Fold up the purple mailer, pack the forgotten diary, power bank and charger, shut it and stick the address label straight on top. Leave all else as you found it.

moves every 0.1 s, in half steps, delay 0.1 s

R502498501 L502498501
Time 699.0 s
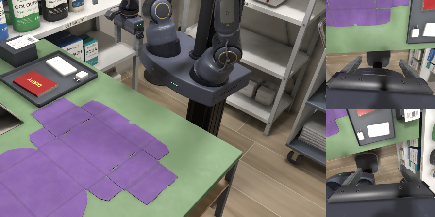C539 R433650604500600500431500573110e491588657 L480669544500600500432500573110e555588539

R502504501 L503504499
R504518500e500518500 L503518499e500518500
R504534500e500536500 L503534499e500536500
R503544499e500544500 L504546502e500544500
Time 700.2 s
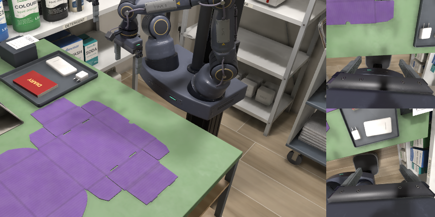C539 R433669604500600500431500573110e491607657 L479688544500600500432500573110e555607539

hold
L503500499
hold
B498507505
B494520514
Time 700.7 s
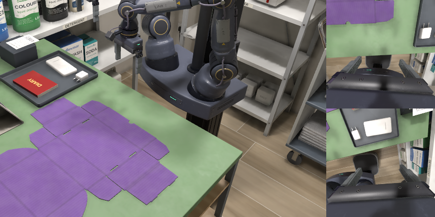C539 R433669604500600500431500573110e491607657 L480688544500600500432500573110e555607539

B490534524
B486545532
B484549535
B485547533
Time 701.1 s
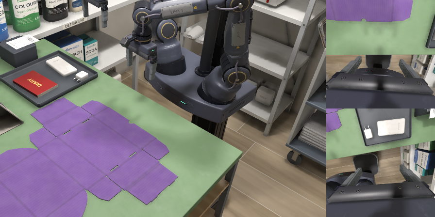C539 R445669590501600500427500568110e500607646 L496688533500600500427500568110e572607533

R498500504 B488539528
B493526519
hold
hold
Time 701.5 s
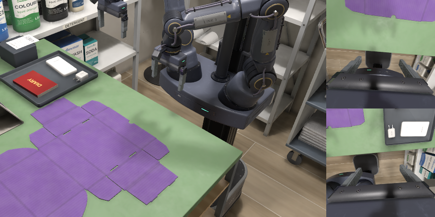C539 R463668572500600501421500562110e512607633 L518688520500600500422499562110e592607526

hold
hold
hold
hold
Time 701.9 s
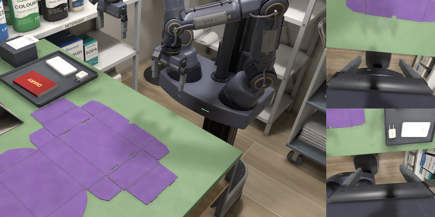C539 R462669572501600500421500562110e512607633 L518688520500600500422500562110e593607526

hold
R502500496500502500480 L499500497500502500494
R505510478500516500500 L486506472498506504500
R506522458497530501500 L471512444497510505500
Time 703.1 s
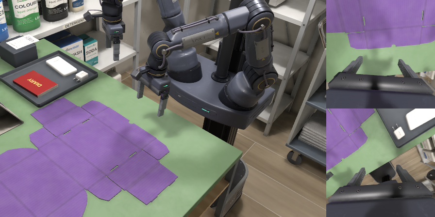C539 R465681550500600498464502593090e498609621 L502695491492600496437498577104e579615515

R508528447498538499500 L463514433494514506500
R509526446497538501500 L464516431494516508500
R508526447497536501500 L463516433495516509500
R508526447496536500500 L462514435496514507500
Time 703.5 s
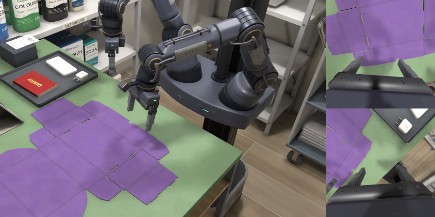C539 R465687538499600497492503600090e491612612 L493699476487599493446499584104e572623509

R506528446496538500500 L462516435494514506500
R506528446497538501500 L465516434494514506500
R508528447498536499500 L465518434494514506500
R508528447498536499500 L466524436496514507500
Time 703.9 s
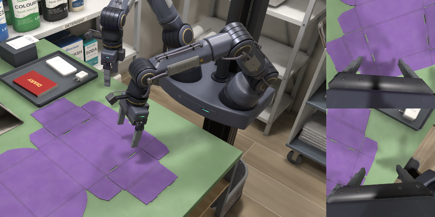C539 R466693528498600496517505599090e487614602 L485702464482598492454499589104e565633502

R507526449497538501500 L472536451497510505500
R508526447497538501500 L480548465496506503500
R508528447497536501500 L491550484
R506532451497534501500 L498542495499500502500
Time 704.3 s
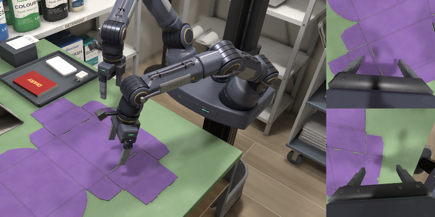C539 R468700514497600495547506588090e486618591 L478710451478597491463500593104e558645496

R506540460497526501500 L502532501
R503548472497516501500 L502526501
R503552486500508500500e486524472 L502524501
R502548496500502500500 L503520504
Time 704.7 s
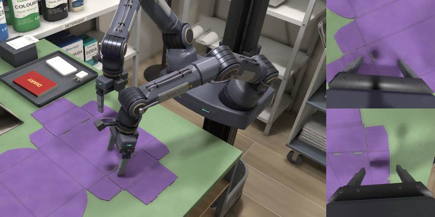C539 R468709505496600495563507577090e485622581 L477718450477597491463500593104e557648495

R502532501 L503520504
hold
hold
hold
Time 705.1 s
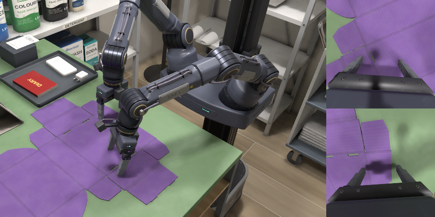C539 R469716505496600495564507577090e483625578 L477719450477597491463500593104e558648494

R500498500
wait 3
R497514496 L503524504
R493526492 L503528504
R488522484
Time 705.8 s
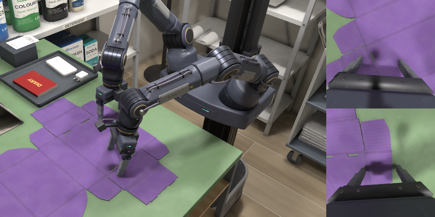C539 R468718504496600495564507577090e483625578 L477719450476597491463500593104e557648494

R484506480
R486502484
R491500491
R494492490
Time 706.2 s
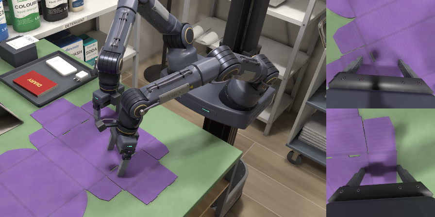C539 R466719502497600497564505577093e481629574 L477719450476597490462500593104e557648494

R492484489
R491474486
R492468485495502502500
R491464479
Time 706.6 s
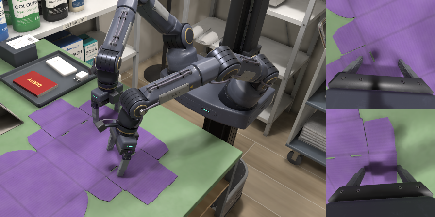C539 R465717501496600497563505577093e481629574 L477719449476597490461500592104e557648494

R488458476
R486458475 L505530507
R487464482
R484466480
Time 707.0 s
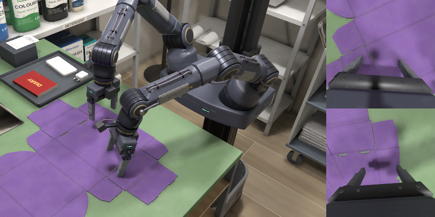C539 R462710497496600495564506577090e482628573 L477719449476597490461500592104e557648494

R483470477
R485476481
R492482489
R519494524
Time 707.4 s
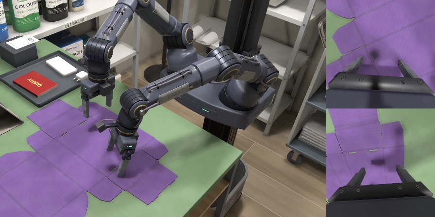C539 R458703492496600495564507576090e482630570 L477719449476597490461500592104e557648494

R547508557e506460553
R549536560e503468549
R541562547e499486527
R521546525
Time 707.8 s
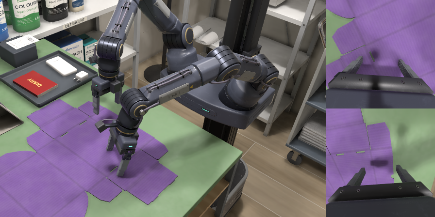C539 R466708502495600494564507576090e483625578 L477719449476596490461500592104e557648494

R509518509
hold
hold
R502474501500498500500 L505496507502490496500
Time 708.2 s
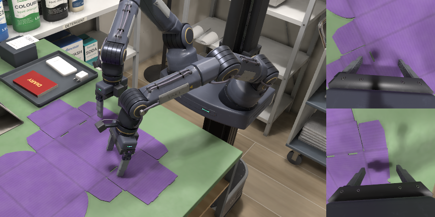C539 R468712504496600494564507576090e483624579 L477719449476597490461500592104e557648494

R502452501 L506462506502476496500
R502440501500498500500 L504428502498468499500
R504444502500496500500 L504414502498466499500
R496468500 L506420497500466500500
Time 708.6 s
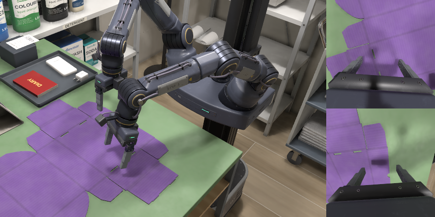C539 R468704504496600494563507577090e485622581 L477712450479597487448500585104e557645497

R490498497502498501500 L509440491500466500500
R491526495502498501500 L512494486500466500500
R495540497 L514548482500468500500
R497542501 L514574487500480500500
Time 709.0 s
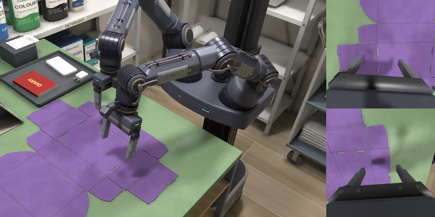C539 R466704503496600495561507579090e485622581 L479702447484597482425500567104e555643500

R500536500 L508574493
R502530501 L505558498
R502528501 L504546502
R501526503 L501534503
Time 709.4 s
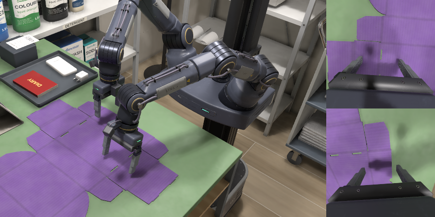C539 R466712503496600495561507579090e483624579 L480717445485597481422500562104e555646499

R502524501 L502526501
R502516501 L502522501
hold
hold
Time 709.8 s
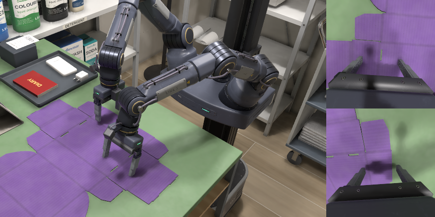C539 R466716503495600495561507579090e483626577 L480719446484597480422500562104e555646498

R500500500
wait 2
R499514497500498500500 L502528501
R495528493 L502532501
R490522485500498500500e484520487 L502534501
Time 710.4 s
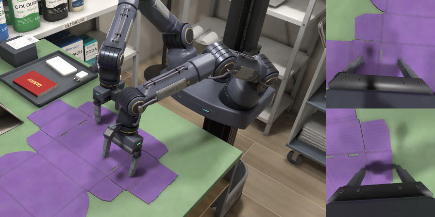C539 R466716503496600495561507579090e482627576 L480719446484597481422500562104e554647498

R485506481e488518489
R485506481
R490504488496500503500
R490496488
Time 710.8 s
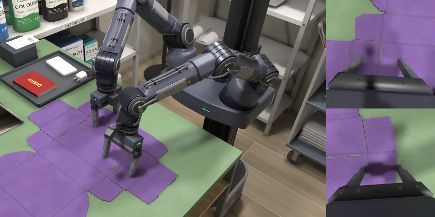C539 R464719501497600497560504580093e480630573 L480719446484597480422500562104e554647498

R490486485
R491476484
R493470483
R491464479
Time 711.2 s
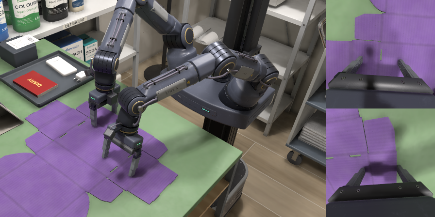C539 R463718500496600496560505580093e480630573 L480719445484597480421500561104e554647498

R488458476
R486458470495502502507
R487464477
R486466479
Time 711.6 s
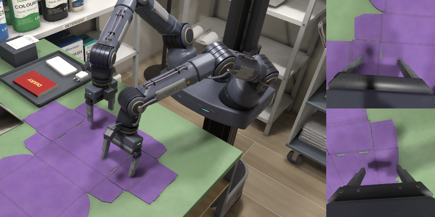C539 R460711497496600495560507580090e481630572 L480719445484596479420500561104e554647498

R484468478
R484476478
R490484488
R519494524
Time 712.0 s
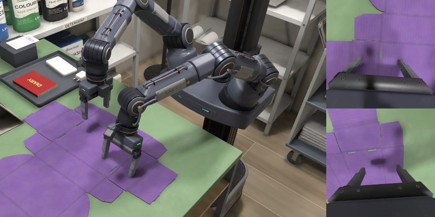C539 R457704491496600494560507579090e481632569 L480719445484596479420500561104e554647498

R546506558
R549536565
R535562548e495486531
R520550526
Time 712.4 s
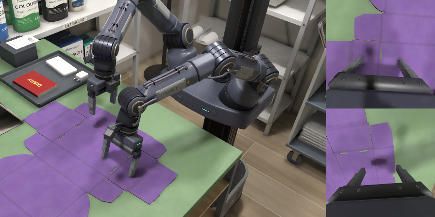C539 R462704498495600494560508579090e483626577 L480719445484596479420500561104e554647498

hold
hold
hold
R503472499 L505490507
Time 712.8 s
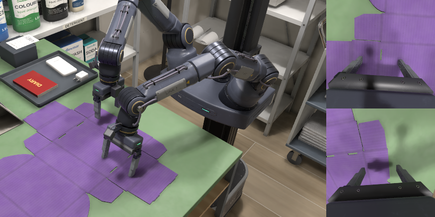C539 R466713503495600494560508579090e482625578 L480719445484596479420500561104e554647498

R503444499501498498500 L505448507
R502430501500496500500 L503404504500502500500
R501438503 L504398505
R496482500500498500500 L508452511
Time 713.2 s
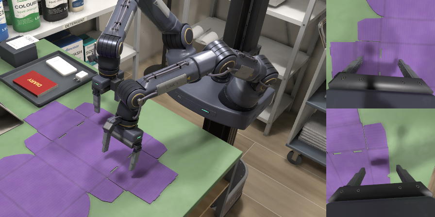C539 R465703503496600494559507580090e484623581 L480709445485597481421500562104e555644500

R491528495501498498500 L512514516
R491550495 L511558513
R495548497 L510570507
R498542499 L506566506
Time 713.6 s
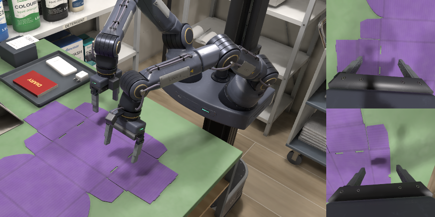C539 R464704502497600495558506581090e483625579 L482706448485597481421500562104e557641501

R502534501 L504546502
R502532501 L502538501
R502530501 L502528501
R502518501 L504524502
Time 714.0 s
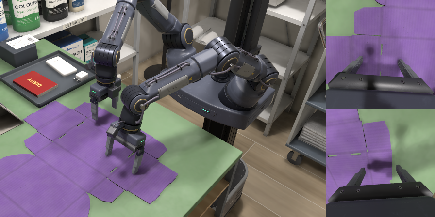C539 R463713502497600495558506581090e482627577 L483719448485597481421500562104e556643500

R500506500
R500500500
hold
R500502500 L504526502
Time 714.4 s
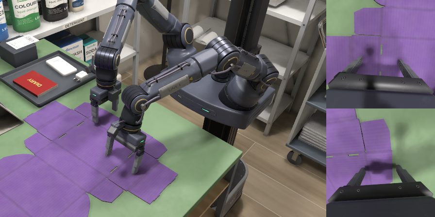C539 R464716502497600494558506581090e481628576 L482719448484597480421500562104e557643500

R499514497499498502500 L504530502
R497526494501498503500e490514490 L504536502
R491520486 L504538502
R485506481
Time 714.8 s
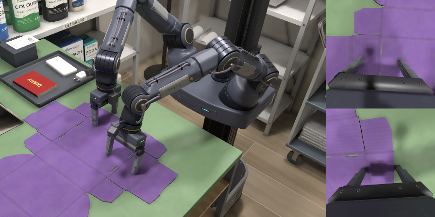C539 R463719501496600494557507582090e480629575 L482719448484597480421500562104e556643499

R485506481
R492504489
R492496489
R491488486
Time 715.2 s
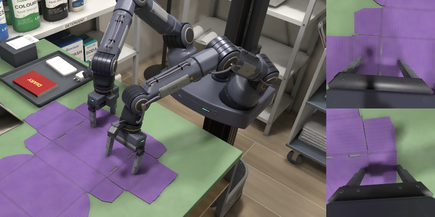C539 R462719500497600497558504582092e479632572 L482719448484596479421500562104e556643499

R491478484 L503538504
R491470484
R491464479
R489458474
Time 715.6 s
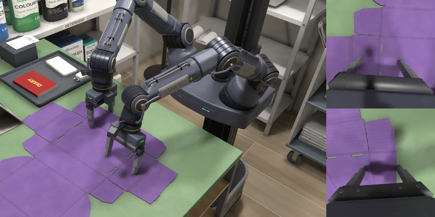C539 R460716499496600497557505582093e480631572 L482719448484596479420500560104e556643499

R486458470495502502507
R484460466
R483464464
R481468463
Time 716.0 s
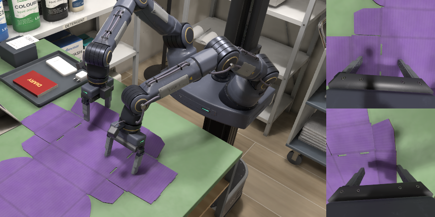C539 R457707495496600497557504582094e480632570 L482719447484596479420500560104e556643500

R483478464
R491488475
R516498513
R543512550
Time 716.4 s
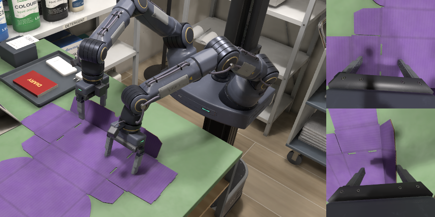C539 R455703491496600497557505582092e481635566 L482719447484596479420500560104e556643500

R547538561
R535560548e495484536
R519548528
hold
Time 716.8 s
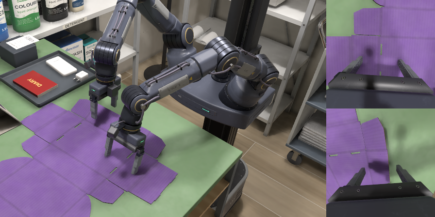C539 R463712502495600495558507581090e482627576 L482719447484596479420500560104e556643500

hold
hold
R487516486501496498500 L505534507
R476532473501494498500 L505530507
R479526480 L505528507
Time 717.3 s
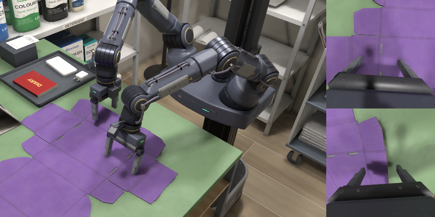C539 R463713502495600494558507581090e481628576 L482719447484596479420500560104e556643500

R493504492
R496492491497498501500
R491486484
R491480484500500500500
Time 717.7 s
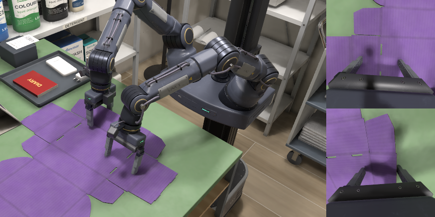C539 R459717497496600494555507583090e479632573 L482719447484596479420500560104e556643500

R491474484
R485468476
R479466466
R471470453
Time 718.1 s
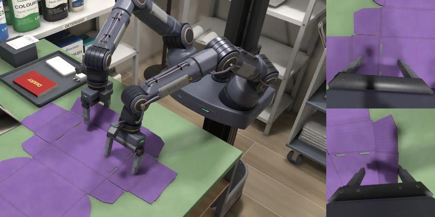C539 R457711494497600495555506583092e479633570 L482719447484596479420500560104e556643500

R463480442
R460492438
R464498444
R478500465
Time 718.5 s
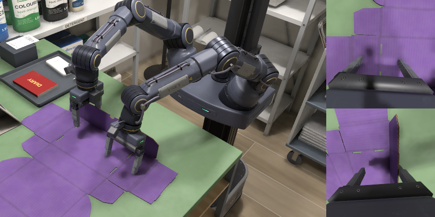C539 R450706483497600495555505583091e480643559 L482719447484596479420500560104e556643500

R494502490 L505522507
R514506521 L510494512
R530512546 L513460518
R534512552 L518424514
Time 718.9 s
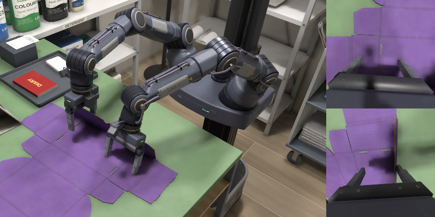C539 R448707481497600495555506583091e480646557 L483719448485597480420500561104e557642500

R522506532 L530404503
R522502505e498494508 L545406488
R553504485 L562414472
R587508476 L576430459
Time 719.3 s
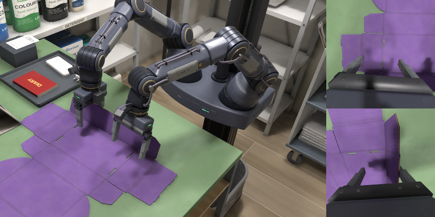C539 R454709487496600494555507583090e480637565 L489701448485597481421500562104e563633502

R598508473 L585454448
R600508474 L588472441
R597510475 L590484437
R581508480 L575490449
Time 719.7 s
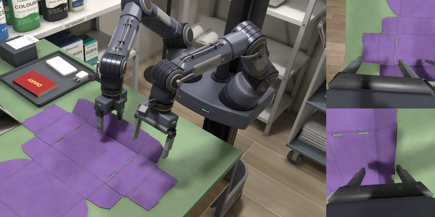C539 R470710482496600494555507583090e487634561 L504690439485597481421500562104e575628499

R546504490 L542494472
R512502499503500504500 L510498494
R498510504514500512500
R501512503520500518500
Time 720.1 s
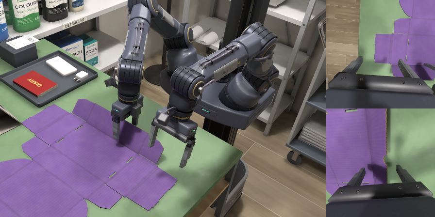C539 R484712479495600495555507583090e492634558 L516688430485597481421500562104e581627497

R502508501514500512500
R501500503
hold
hold
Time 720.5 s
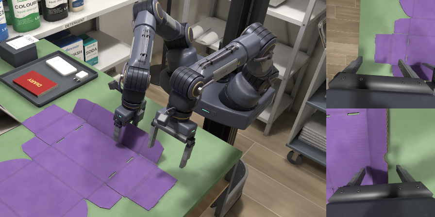C539 R484714479487599505555503584090e496637552 L516688430485597481421500562104e581627497

hold
hold
R501500503 L501498503
R502502505 L503498504
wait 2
